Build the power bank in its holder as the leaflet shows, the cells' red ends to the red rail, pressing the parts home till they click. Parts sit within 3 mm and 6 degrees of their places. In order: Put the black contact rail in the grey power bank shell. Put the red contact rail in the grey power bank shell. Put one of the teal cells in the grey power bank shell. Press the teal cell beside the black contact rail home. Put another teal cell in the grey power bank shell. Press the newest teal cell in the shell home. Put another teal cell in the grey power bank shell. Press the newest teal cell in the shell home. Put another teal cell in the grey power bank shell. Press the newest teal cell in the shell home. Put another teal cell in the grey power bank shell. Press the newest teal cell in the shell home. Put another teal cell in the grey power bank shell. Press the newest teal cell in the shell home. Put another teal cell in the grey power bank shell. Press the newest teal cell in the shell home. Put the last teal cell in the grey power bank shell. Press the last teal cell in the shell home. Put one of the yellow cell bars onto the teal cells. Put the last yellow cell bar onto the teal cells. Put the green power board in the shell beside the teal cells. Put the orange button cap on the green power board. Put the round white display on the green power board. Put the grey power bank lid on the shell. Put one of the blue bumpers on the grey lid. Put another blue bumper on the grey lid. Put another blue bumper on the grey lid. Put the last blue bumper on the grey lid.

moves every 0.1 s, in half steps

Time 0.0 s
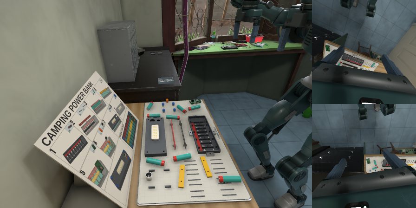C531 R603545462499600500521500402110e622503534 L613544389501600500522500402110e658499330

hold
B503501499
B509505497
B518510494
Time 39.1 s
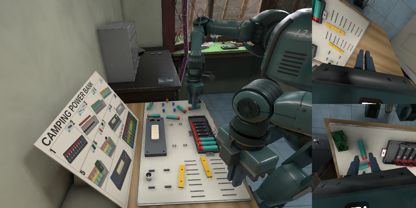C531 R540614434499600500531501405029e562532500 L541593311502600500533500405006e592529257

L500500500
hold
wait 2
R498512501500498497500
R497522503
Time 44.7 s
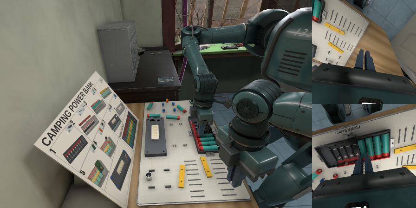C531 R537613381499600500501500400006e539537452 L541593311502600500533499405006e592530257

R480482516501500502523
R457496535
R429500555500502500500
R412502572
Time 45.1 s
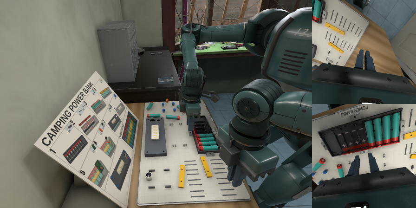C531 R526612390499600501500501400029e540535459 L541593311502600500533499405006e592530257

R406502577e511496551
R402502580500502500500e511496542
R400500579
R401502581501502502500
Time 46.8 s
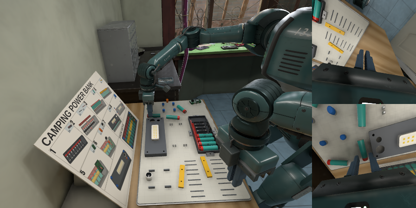C531 R487616422499600501497501400029e542539468 L541593311502600500533499405006e592530257

R499520498
R500512500
R500506500
hold
R500500500500500500471
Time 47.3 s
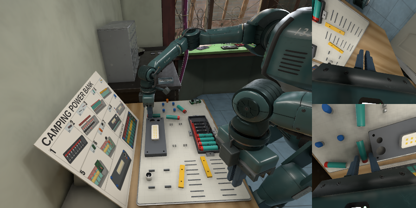C531 R487618422499600500496500400029e542541468 L541593311502600500533499405006e592530257

hold
hold
hold
hold
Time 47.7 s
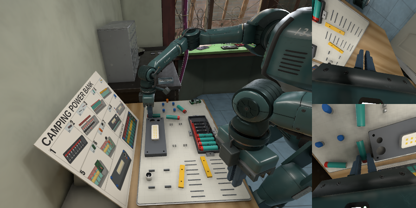C531 R487618422499600500496500400017e542541468 L541593311502600500533499405006e592530257

hold
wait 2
R500482500
R503464497
R518460488498500501500
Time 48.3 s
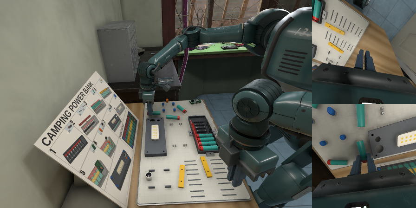C531 R488614422499600500496500400017e542539469 L541593311502600500533499405006e592530257

R540470473494498499500
R569484451489498499500
R595492433484498500500e509486526
R609496421483498501500
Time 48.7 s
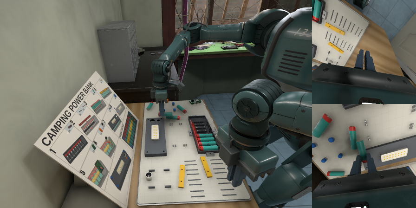C531 R504610410498600492498492400017e544536474 L541593312502600500533499405006e592530257

R615498419483498498500
R613498420482496497500
R612498422480496498500
R602498429483498498500
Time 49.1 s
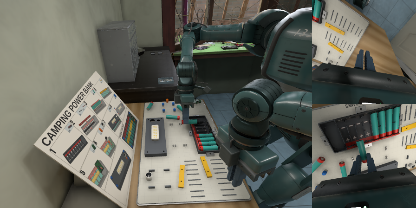C531 R525610395498598480500480402017e545536476 L541593311502600500533499405006e592530257

R584500442486498499500
R552506463492498499500
R524512483
R509512495499500498500
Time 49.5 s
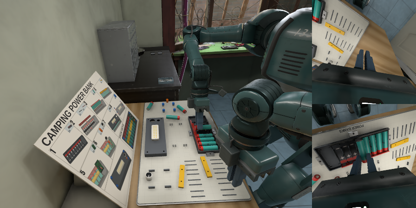C531 R537612386499597474501474403017e544539473 L541593311502600500533499405006e592530257

hold
hold
hold
R498508501498500501500
R498518501
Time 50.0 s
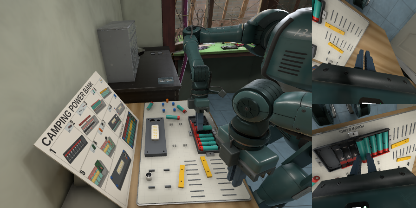C531 R538613386499596473500473404017e544540473 L541593311502600500533499405006e592530257

R500524500
R500522497501500502510
R500514500501500502505
hold
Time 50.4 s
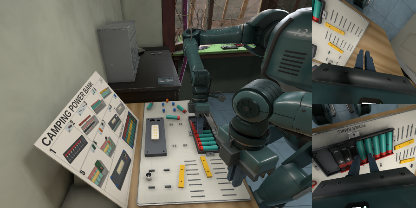C531 R538617386498596473501473404024e544542472 L541593311502600500533499405006e592530257

hold
R500500500503500500500
R500494500516502500500
R500490500530502499492
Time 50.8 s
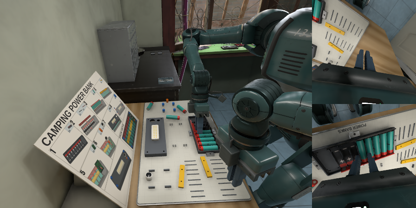C531 R538617386498597478500478403022e543541470 L541593312502600500533499405006e592530257

R500490500537500498500
R500492500534500498494
R500496500521500501500
R500500500508500501500
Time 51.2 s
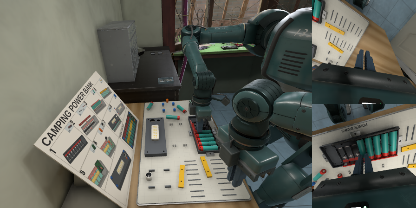C531 R538615386498600500500500400006e539537457 L541593311502600500533499405006e592530257

R500516500e499500496
R500528500
R500522500
hold
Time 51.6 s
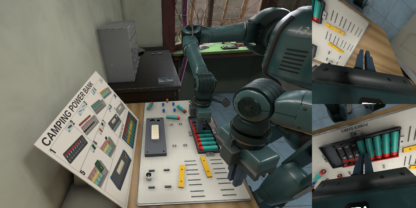C531 R538616386498600501499501400006e539537456 L542593312502600500533499405006e592529257

hold
hold
R501496502
R500476503
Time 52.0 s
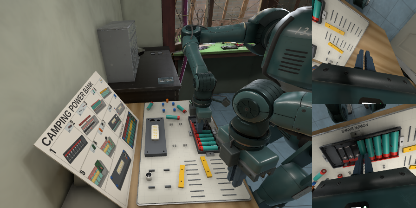C531 R538615386499600501500501400006e539536456 L541594311502600500533499405006e592529257

R496472511500506500500
R493484526500516500523
R484496557500534500500
R476500587500554500500
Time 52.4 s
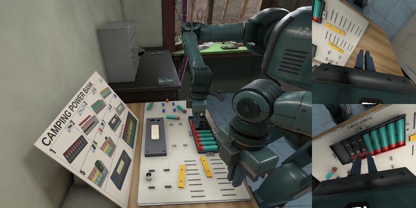C531 R535612395499600501481501402023e541534463 L541593311502600500533499405006e592529257

R472500608499568498500
R469500621499574498500
R469502623500576500500e554490601
R469502621502574499500
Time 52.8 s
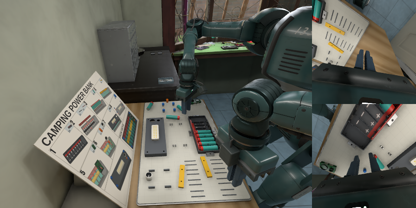C531 R529612421499600500432500427029e550533486 L541593312502600500533499405006e592529257

R472500605502564499500
R477502583500552500500
R485506551501532502500
R493510523503514500500
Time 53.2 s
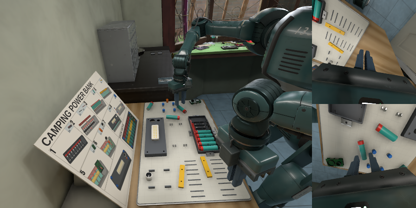C531 R525613436499600500412500452029e559533498 L541593312502600500533499405006e592529257

R498508507502504499500
hold
hold
hold
R500510500
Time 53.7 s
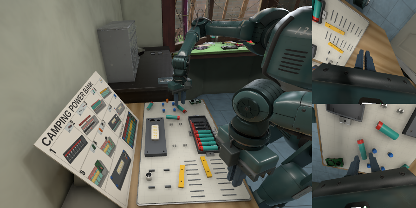C531 R525614437500600501412500453029e560533498 L541593311502600500533499405006e592529257

R501518502500500503500
R501522502
R500520500
R500514500
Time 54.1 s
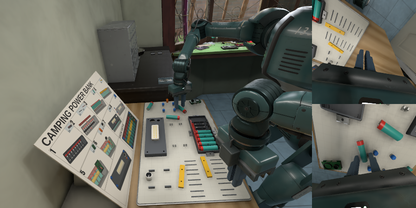C531 R525618437499600500412499453029e559535498 L541593311502600500533499405006e592529257

hold
hold
R500500500500500500471
hold
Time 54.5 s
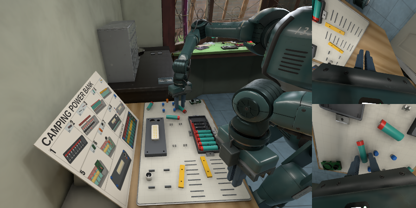C531 R525619437499600501412499453023e559536498 L541593311502600500533499405006e592529257

hold
hold
hold
hold
R500482500
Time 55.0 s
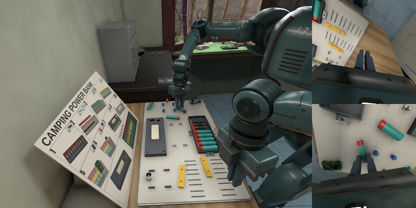C531 R525619437499600501412499453017e559536497 L541593311502600500533499405006e592529257

R500464497500502500500
R505460488500516497500
R514468473502536493500
R526482453502564490500e473490470 Le500502500
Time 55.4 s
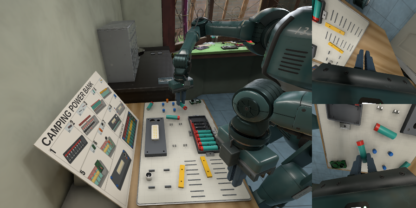C531 R526611434501600501406501465017e559533497 L541593312502600500533499405006e592529257

R535492432503588487500e467496463
R539498424499602486500e469508458
R541500420496606485500e474514465
R539498419493608485500e479514471
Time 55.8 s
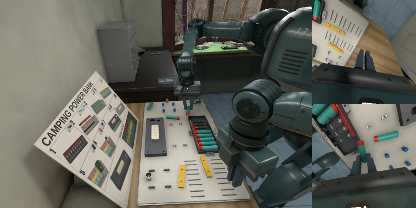C531 R533611421509600498404509526017e552534489 L541593311502600500533499405006e592530257

R538498417491608486500e483512473
R537500418488606489500
R534498421488602492500
R528498430488592495500
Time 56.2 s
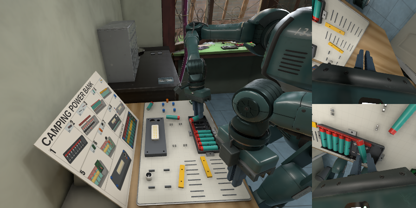C531 R542611401508598480459521589017e549537483 L541593311502600500533499405006e592530257

R523498440489580496500
R517506460493554498500
R509512480496528498500
R502510493
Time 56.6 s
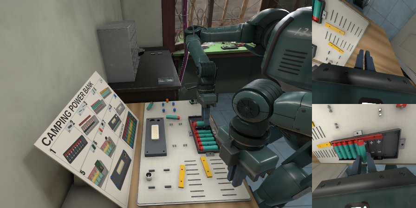C531 R546612392499596473498527596017e547541480 L541593311502600500533499405006e592530257

hold
hold
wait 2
R500506500501502502500e497496497
R501514502e496496493
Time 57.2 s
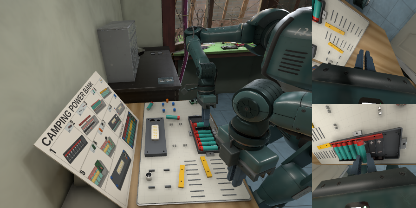C531 R545613392499596473500527596017e547541479 L541593312502600500533499405006e592530257

R503518500e499508496
R500520500e500514497
R500518500
R500514500502500499510
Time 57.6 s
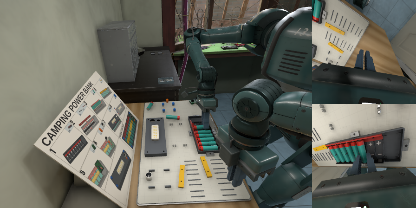C531 R546617392499596473500527596017e547543479 L541593311502600500533499405006e592530257

R500506500500500500505
hold
hold
R500500500503500500500
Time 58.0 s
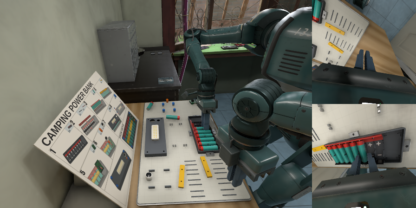C531 R546618392499596473500527596022e547543479 L541593312502600500533499405006e592530257

R500494500516500500500
R500488500531500500492
R500490500537500501500
R500494500536500499494
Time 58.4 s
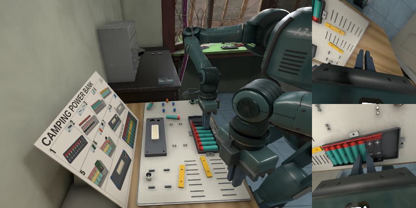C531 R546616392498599488500512599014e542539468 L541593311502600500533499405006e592530257

R500496500523500499500
R500500500
R500516500
R500528500
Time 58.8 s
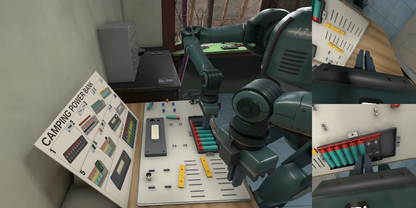C531 R546616392498600501500499600005e541539462 L541593312502600500533499405006e592530257

R502524499
hold
hold
hold
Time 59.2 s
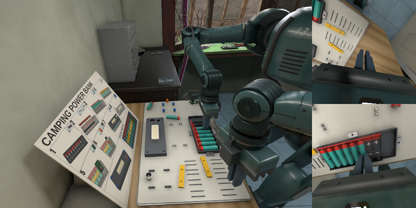C531 R546616392498600501500499600005e541539462 L542593312502600500533499405006e592530257

R500498500
R498476501
R492472506500502500500
R483484517500506500523e504482517
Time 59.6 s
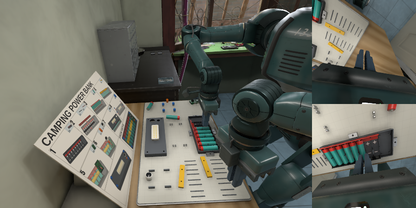C531 R545613393498600502501498600006e541537463 L541593311502600500533499405006e592530257

R457496535500510500500
R433500554500516500500
R418500570500520500500
R410500576498522501500
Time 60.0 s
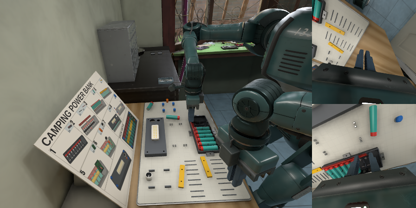C531 R530612406499600501514499599029e544535473 L541593311502600500533499405006e592530257

R419500569498518501500
R436502555500514500500
R461506532500510500500
R483510514
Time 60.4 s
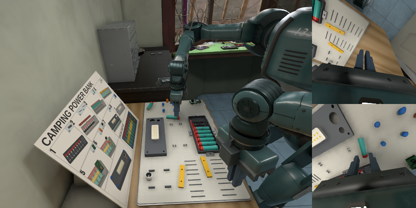C531 R518613415499600501523500597029e547536481 L541593311502600500533499405006e592530257

R495508504
R498504501
hold
hold
R502514499
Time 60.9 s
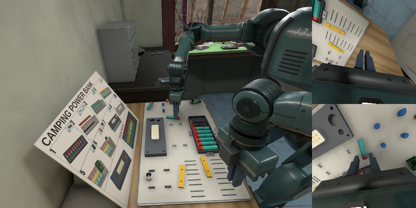C531 R518614416499600501523500597029e547536481 L541593311502600500533499405006e592530257

R502526499502500499500
R500526500
R499516498
R500508500
